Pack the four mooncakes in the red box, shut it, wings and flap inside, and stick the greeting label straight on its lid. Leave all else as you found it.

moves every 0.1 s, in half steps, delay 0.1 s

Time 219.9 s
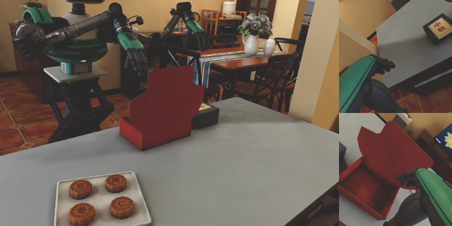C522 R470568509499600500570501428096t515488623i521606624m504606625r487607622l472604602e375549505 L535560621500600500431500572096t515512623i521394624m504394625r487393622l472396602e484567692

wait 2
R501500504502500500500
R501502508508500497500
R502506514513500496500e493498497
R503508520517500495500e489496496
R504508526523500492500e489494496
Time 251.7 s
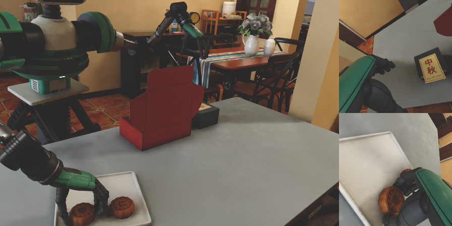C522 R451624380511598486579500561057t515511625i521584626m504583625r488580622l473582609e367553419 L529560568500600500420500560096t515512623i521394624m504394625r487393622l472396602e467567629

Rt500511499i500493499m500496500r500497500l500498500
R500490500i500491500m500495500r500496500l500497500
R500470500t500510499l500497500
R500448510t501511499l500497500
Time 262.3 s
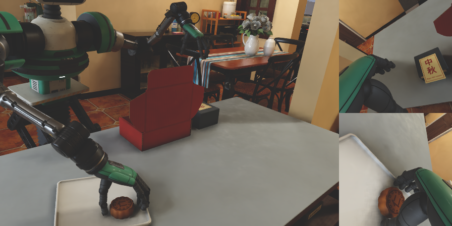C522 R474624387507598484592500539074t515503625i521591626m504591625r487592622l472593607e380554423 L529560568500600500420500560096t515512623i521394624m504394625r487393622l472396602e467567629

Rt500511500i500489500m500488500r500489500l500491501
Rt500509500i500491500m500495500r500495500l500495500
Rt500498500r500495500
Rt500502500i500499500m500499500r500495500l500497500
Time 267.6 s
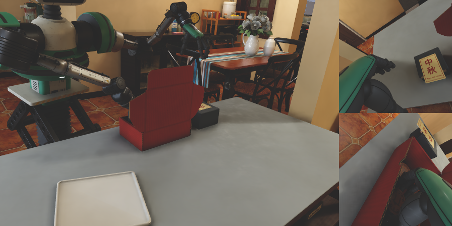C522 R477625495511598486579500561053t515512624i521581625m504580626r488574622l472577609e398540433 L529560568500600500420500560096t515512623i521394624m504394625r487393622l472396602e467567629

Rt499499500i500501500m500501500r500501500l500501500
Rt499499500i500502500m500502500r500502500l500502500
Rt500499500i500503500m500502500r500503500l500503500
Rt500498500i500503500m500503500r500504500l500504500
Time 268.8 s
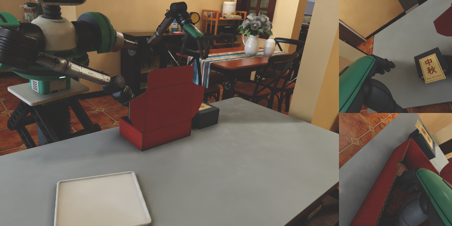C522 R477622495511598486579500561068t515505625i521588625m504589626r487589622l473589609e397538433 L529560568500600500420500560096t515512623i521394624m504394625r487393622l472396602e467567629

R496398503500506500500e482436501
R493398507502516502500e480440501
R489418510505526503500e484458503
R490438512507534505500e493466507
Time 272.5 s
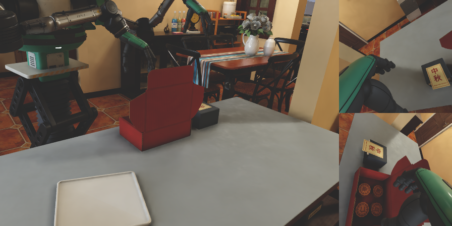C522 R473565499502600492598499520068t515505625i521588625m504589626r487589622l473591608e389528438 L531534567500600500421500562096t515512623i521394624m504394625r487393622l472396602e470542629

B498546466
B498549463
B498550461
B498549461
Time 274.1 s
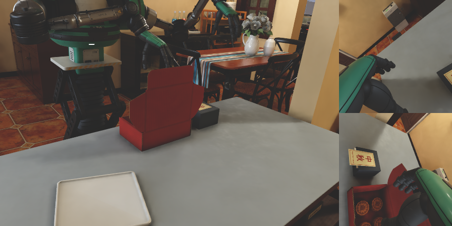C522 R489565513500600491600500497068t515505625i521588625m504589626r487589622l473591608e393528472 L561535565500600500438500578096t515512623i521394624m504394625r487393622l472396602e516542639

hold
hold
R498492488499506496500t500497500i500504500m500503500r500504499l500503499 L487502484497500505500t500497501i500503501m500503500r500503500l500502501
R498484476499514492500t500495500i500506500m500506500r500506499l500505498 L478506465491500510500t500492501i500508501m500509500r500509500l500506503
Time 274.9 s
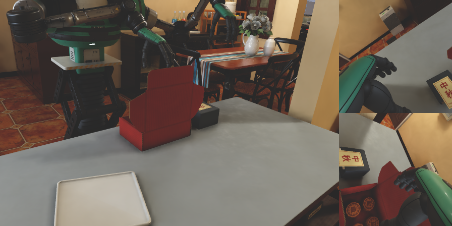C522 R489561506506599489598493483079t515500625i521594625m504594626r487595621l473596607e390527471 L555537554489599491438500578080t515500624i521406626m504405625r488405622l472403606e517544635

R502462437495536481500 L440520405476500528500t500486500i500512500m500512500r500512500l501512503
R504464439495536481500 L444526406477500530500t500487500i500511500m500512500r500512500l500509502
R511470441495536483500 L453538410477500530500t500489500i500512500m500512500r500512500l500510500
R517478444493536483500e511492502 L466554414475502531500t500491500i500505500m500505500r500505500l500511500
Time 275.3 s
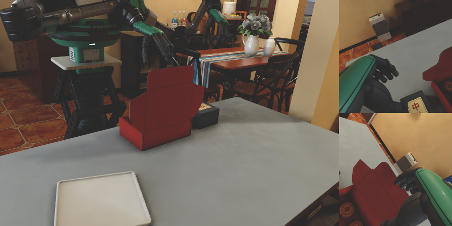C522 R490553493515597483589479460080t515499625i521594625m504595625r487595621l473596607e386526469 L542541535470593477438500578050t515485624i521421626m504420625r488420622l473415610e517551625

R528490451493536483500e523496506 L488574425473502533500t500498500i500506500m500505500r500505500l500511500
R537500455495536481500e536504512 L506588436475500533500t500498500m500503500r500503500l500505500
R548512462495534481500e545514517 L522598450477500530500t500498500m500502500l500503500
R551516465495532483500e552514522 L530596459480498526500t501488498i500507499m500504499
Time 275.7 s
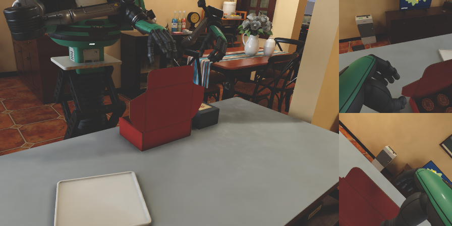C522 R497550481523594474571466438080t515499625i521594625m504595625r487595621l473596607e392527472 L538556517449577461439499579035t515479624i521429626m504429625r488428622l473426609e510565617

R544516474496526487500 L527578469483498519500t500499500i500501500m500501500
R532512483496520490500 L519558479488498514500i500499500
R517506491 L509530490493500507500
hold
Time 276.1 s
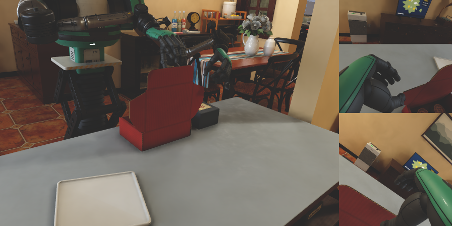C522 R505553476526591467556458429080t515499625i521594625m504595625r487595621l473596607e400529475 L543571511440564453438500579030t515476624i521431625m504430625r488429622l473427609e505570613

hold
R498500500
hold
hold
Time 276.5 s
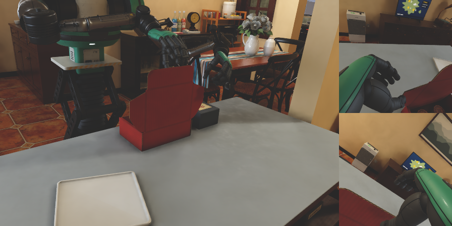C522 R505553476526591467556458429080t515499625i521594625m504595625r487595621l473596607e400529475 L543571511440564453439500579032t515477624i521430625m504430625r488429622l473427609e505570613

hold
R500500500
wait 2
R502518500500502498500
R502540500497502496500
R504568497495500497500
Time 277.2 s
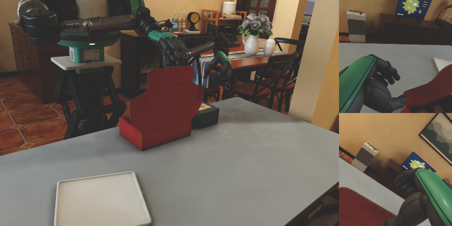C522 R506556476526590466555457428080t515499625i521594625m504595625r487595621l473596607e400529475 L543571511440564453439500579032t515477624i521430625m504430625r488429622l473427609e505570613

R505578495493500495500e495532505
R505576493486500490500e497532507
R503558495479500483500e497530507
R502534500472500480500
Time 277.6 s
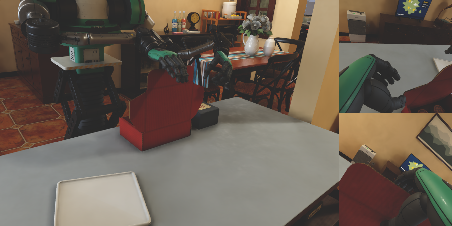C522 R507570475531586460553449432080t515499625i521594625m504595625r487595621l473596607e399536476 L543571511440564453439500579032t515477624i521430625m504430625r488429622l473427609e505570613

R498516502470500477500
R492504511469500475500
R485506519470500477500l500498501
R478516526470502477500e502522510
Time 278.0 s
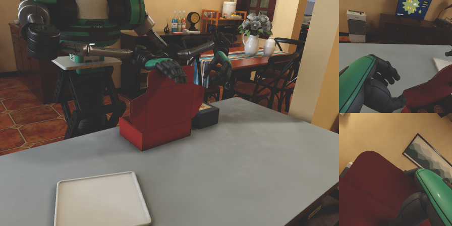C522 R506572475544570444543429444081t515498624i521594625m504595625r487595621l472596606e398541478 L543571511440564453439500579032t515477624i521430625m504430625r488429622l473427609e505570613

R475528531472502478500
R475542533476500480500t500503500l500499501
R477556530481500483500
R481566521483500483500
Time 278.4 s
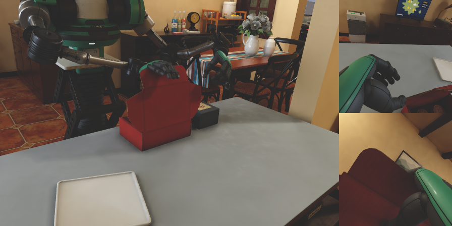C522 R501574482552553433533415459080t515499624i521594625m504595625r487595621l472596607e399545479 L542571512440564453439500579032t515477624i521430625m504430625r488429622l473427609e505570613

R488562514483502483500t500499500
R493552507483500485500t500499500
R498538500488500486500e502538524
R501510496497500494500l499501500e493520509
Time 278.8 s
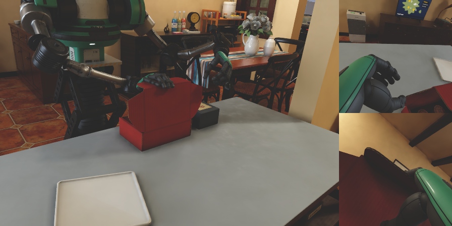C522 R499584485557539427525408470080t515499624i521595625m504595625r487595621l473596607e400553484 L543571511440564453439500579032t515477624i521430625m504430625r488429622l473427609e505570613

R503486493509500507500
R504454489521500515500
R500430498527500518500
R481416521525500516500e483462470
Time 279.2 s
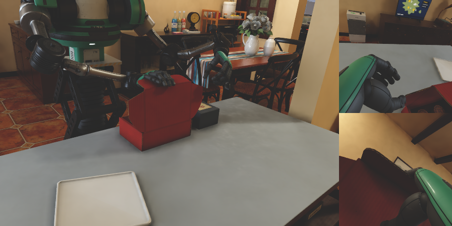C522 R500580484554547430529412463080t515499624i521594625m504595625r487595621l472596607e398553483 L543571511440564453439500579032t515477624i521430625m504430625r488429622l473427609e505570613

R465418544518500513500e488466478
R463434547512500510500
R473454535509500507500l501500500
R486476516
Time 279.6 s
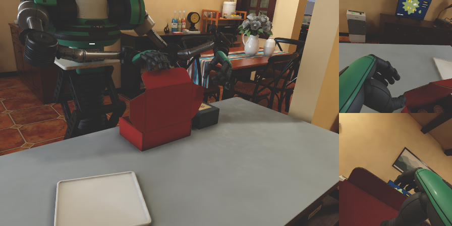C522 R494566492549560437537420453080t515499624i521594625m504595625r487595621l472596607e395547479 L543571511440564453439500579032t515477624i521430625m504430625r488429622l473427609e505570613

hold
hold
R500500500
hold
R493498497504500499500t500506500i500494500m500494500r500494500l500495502
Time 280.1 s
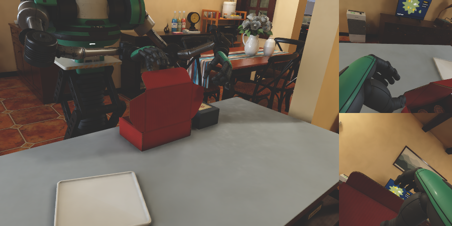C522 R493564493549561438538421451080t515499624i521594625m504595625r487595621l473596607e395547478 L543571511440564453439500579032t515477624i521430625m504430625r488429622l473427609e505570613

R484494486510498500500t500512500i500489500m500488500r500488500l500490502
R469490471518494499500t500512500i500488500m500488500r500488500l500489502
R452488457526490498500t500512500i500488500m500488500r500488500l500489501e415482465
R441484447534488496500t500511500i500488500m500488500r500488500l499489500e391474463
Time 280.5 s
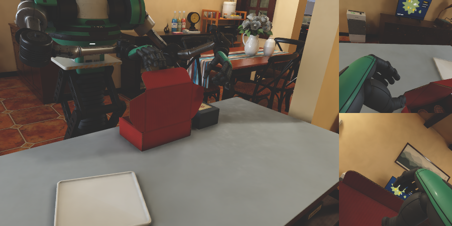C522 R490563491550565443538424447060t515509624i521584625m504585625r487585621l473586609e390546476 L543571511440564453439500579032t515477624i521430625m504430625r488429622l473427609e505570613

R436482444536486496500t500510500i500489500m500489500r500489500l500490500e377468470
R434482444538486496500t500508500i500495500m500495500r500495500l500496500e369466481
R434484444538486496500t500502500i500497500m500496500r500497500l500497500e367460494
R436484444538486496500t500503500e371456507
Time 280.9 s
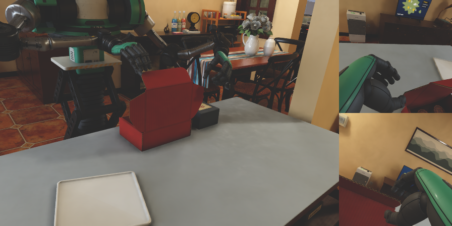C522 R478561480555575465542438434036t515521624i521572625m504572625r487572621l473575609e366540470 L543571511440564453439500579032t515477624i521430625m504430625r488429622l473427609e505571613

R438486443538486496500i500497500e375450517
R442490445538486496500t500501500i500499500r500499500
R448496444538488496500t500501500
R459502446538488496500
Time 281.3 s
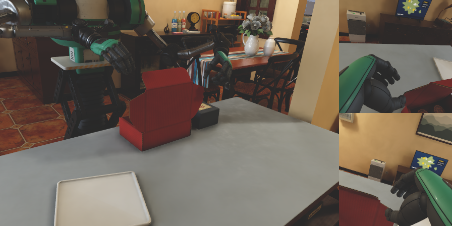C522 R466558470560580491547456423032t515523624i521569625m504570625r487571621l473573609e342531472 L543571511440564453439500579032t515477624i521430625m504430625r488429622l473427609e505570613

R469510446538486496500
R483520448538486496500
R498534450540486495500
R513546455540486495500
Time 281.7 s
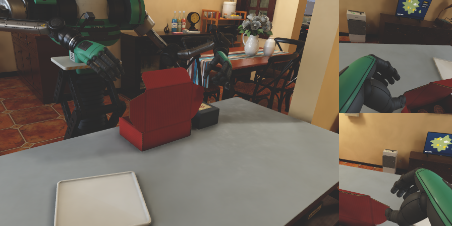C522 R459560460562577518553476419031t515523624i521570625m504570625r487571621l473573609e331526476 L543571511440564453439500579032t515477624i521430625m504430625r488429622l473427609e505570613

R525554457538488498500
R531550465532490497500
R526540473524492498500
R516526485516496497500
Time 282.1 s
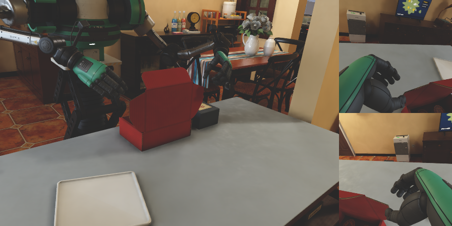C522 R463569452561568541560495420031t515523624i521570625m504570625r487571621l473573609e337528473 L543571511440564453439500579032t515477624i521430625m504430625r488429622l473427609e505570613

R505510495
R500502500
hold
hold
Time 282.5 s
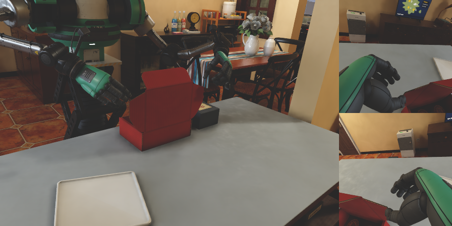C522 R465573451561564547561500421031t515523624i521570625m504570625r487571621l473573609e340530472 L543571511440564453439500579032t515477624i521430625m504430625r488429622l473427609e505570613

hold
Le513486516
Le526468534
Le533456543
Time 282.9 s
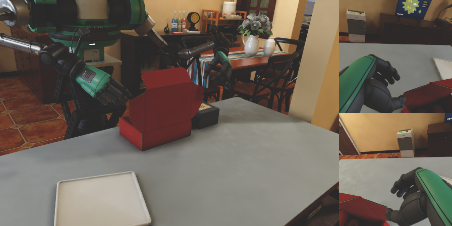C522 R465573451561564547561500421031t515523624i521570625m504570625r487571621l473573609e341530472 L543571511440564453439500579032t515477624i521430625m504430625r488429622l473427609e506570614

Le533452541
Le530452536
L500500500e520462525
Le510480513
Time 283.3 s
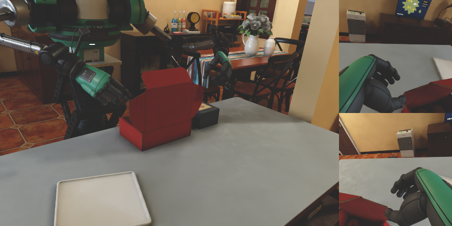C522 R465573451561564547561500421031t515523624i521570625m504570625r487571621l473573609e340530472 L543571511440565453439500579032t515477624i521430625m504430625r488429622l473427609e512560622

hold
hold
hold
hold
R510510509 L490508491
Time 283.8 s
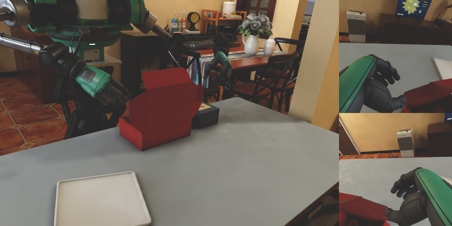C522 R465573451561564547561500421031t515523624i521570625m504570625r487571621l473573609e340530472 L543571511440564453439500579032t515477624i521430625m504430625r488429622l473427609e514558623

R519520517 L481516483
R526526524e523502492 L474524476500500502500
R528526522 L474526476
R528526522 L472526478
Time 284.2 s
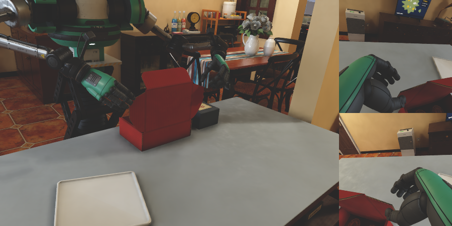C522 R469577454561564547561500421031t515523624i521570625m504570625r487571621l473573609e343531472 L539574507439564453439500579032t515477624i521430625m504430625r488429622l473427609e513559622

R526528520 L475526482
R523524518 L477524484
R521520515 L479522485
R514512510 L486514490
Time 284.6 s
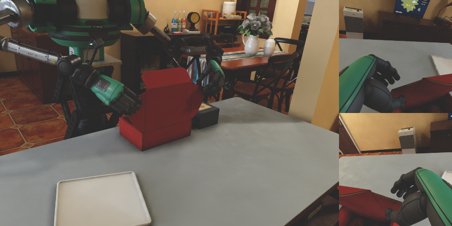C522 R474582458561564547561500421031t515523624i521570625m504570625r487571621l473573609e348533471 L535580503439564453439500579032t515477624i521430625m504430625r488429622l473427609e511562620

hold
R500500500
R498500500
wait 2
Rt500503500i500497500m500498500r500498500l500497500 Lt500497500i500503500m500503500r500503500l500502500
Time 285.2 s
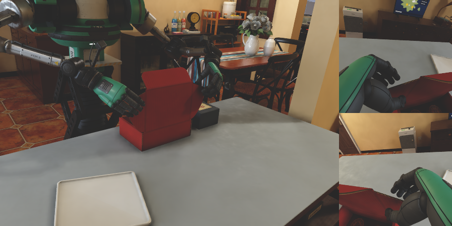C522 R475583459561564547561500421031t515523624i521570625m504570625r487571621l473573609e349534470 L533581503439564453438500579032t515477624i521430625m504430625r488429622l473427609e511563620

Rt500505500i500495500m500496500r500495500l500495500 Lt500495500i500505500m500505500r500505500l500504500
Rt500505500i500495500m500496500l500495500 Lt500495500i500505500m500505500r500505500l500504500
Rt500505500i500495500m500496500r500495500l500495500 Lt500495500i500505500m500505500r500505500l500505500
Rt500504500i500495500m500496500r500495500l500495500 Lt500496500i500505500m500505500r500505500l500505500
Rt500504500i500495500m500496500r500495500l500495500 Lt500496500i500505500m500505500r500505500l500505500
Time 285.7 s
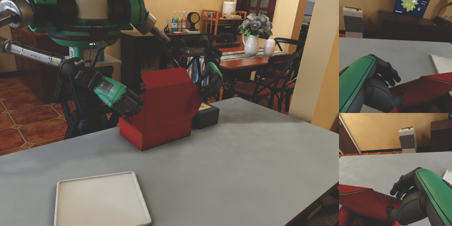C522 R475583459561564547561500421021t515529624i521565625m504566625r488566621l473568609e349534470 L533581503439564453438500579021t515472624i521435626m504436625r488435622l473431609e511563620

Rt500504500i500494500m500495500r500495500l500495500 Lt500496500i500506500m500505500r500505500l500505500
Rt500504500i500494500m500495500r500495500l500495500 Lt500496500i500506500m500505500r500505500l500506500
Rt500504500i500494500m500495500r500495500l500495500 Lt500495500i500506500m500505500r500505500l500506500
Rt500505500i500494500m500495500r500495500l500495500 Lt500495500i500506500m500505500r500505500l500506500
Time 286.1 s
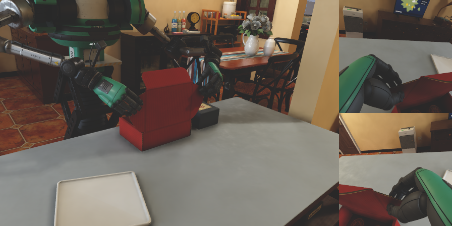C522 R475583459561564547561500421010t515533624i521558626m504560625r487560622l473561609e349534470 L533581503439564453438500579010t515467624i521442626m504442625r488441622l472438609e511563620

Rt500505500i500494500m500495500r500495500l500495500 Lt500495500i500506500m500505500r500505500l500506500
Rt500505500m500495500r500495500l500495500 Lt500495500m500505500r500505500l500505500
Rt499500500i500498499m500495500r500496500 L498498500500498500500t500499499m500501499r500505500l500505500
R497502505500506502500t500507498i499494498m500499500r500494500l500494500 L496500503500492500500t501488495i499508497m500503498r500506500l500506500
